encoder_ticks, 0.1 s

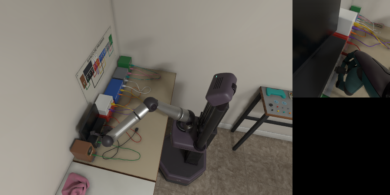R joints -20 53 33 61 111 -92 -26, 642 241 31, 42 -1 -91, 2 -100 2, 7, tips 16 31 106, 18 63 108, 6 44 64, -10 42 57, -21 41 52. Torso joints 509. Base. Camera 195 763 1220, 15 -61 -78, -97 -23 0
1818,2656,2428,2738,3315,1007,1747,7,16,31,106,18,63,108,6,44,64,-10,42,57,-21,41,52,509,0,0,2048

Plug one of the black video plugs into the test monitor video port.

1814,2665,2425,2716,3316,998,1742,0,21,60,86,25,32,84,6,45,63,-10,43,56,-21,42,51,509,0,0,2048
